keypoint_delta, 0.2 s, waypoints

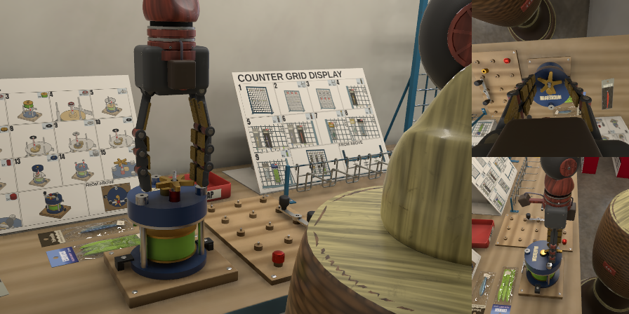R -85 212 647, 0 100 0, -89 0 -46, 68. Camera 385, 1 28 96, 100 -2 0

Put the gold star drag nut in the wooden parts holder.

R500499501510501463490501536
